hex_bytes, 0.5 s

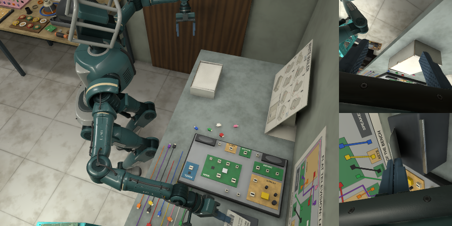R 138 1019 231, 81 51 -30, -47 86 18, 0. L 27 1005 1292, -1 85 -53, 100 0 -2, 85. Base. Camera 1876, -6 81 58, 100 7 0

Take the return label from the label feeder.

6446E7613800800800FFF8008008008008008003B3800800800
